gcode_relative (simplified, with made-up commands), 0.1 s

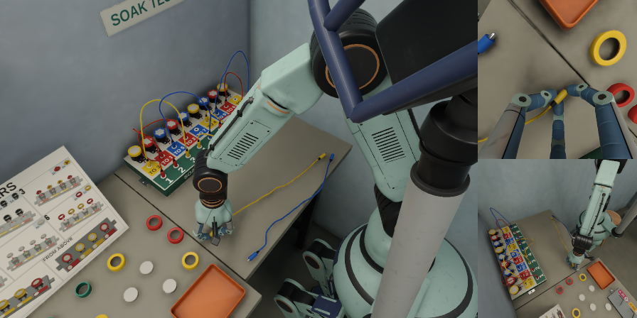R 320 233 15, 2 5 -100, 96 27 3, 16, tips 0 -10 146, 21 13 147, -10 8 146. Base. Camera -1 489 781, 43 -49 -76, -77 -64 -3

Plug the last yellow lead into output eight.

G91 G1 X0.1 Y-0.5 Z0.7 A3.7 B-0.6 C0.1 S1.4
